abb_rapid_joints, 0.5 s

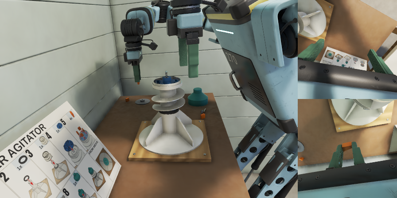R joints 134 31 -108 103 -76 79 -105, 485 -127 255, 0 0 -100, 12 99 0, 23. L joints 11 131 35 131 130 -75 53, 341 265 380, 0 0 -100, 0 100 0, 110. Torso joints 418. Base. Camera 442 800 507, 1 -93 -36, -100 3 -9
T_ROB_R: MoveAbsJ [133.7,31.1,-107.6,103.4,-76.2,78.8,-104.7], vmax, fine, tool0;
T_ROB_R: g_MoveTo 23.0;
T_ROB_L: MoveAbsJ [11.0,130.7,34.6,130.7,129.6,-75.4,53.2], vmax, fine, tool0;
T_ROB_L: g_MoveTo 110.0;
Set_torso [417.6];
Set_base [0.0,0.0,0.0];

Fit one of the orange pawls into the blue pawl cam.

T_ROB_R: MoveAbsJ [140.0,21.1,-102.4,106.5,-68.3,80.9,-89.6], vmax, fine, tool0;
T_ROB_R: g_MoveTo 0.0;
T_ROB_L: MoveAbsJ [11.1,130.7,34.6,130.7,129.6,-75.4,53.2], vmax, fine, tool0;
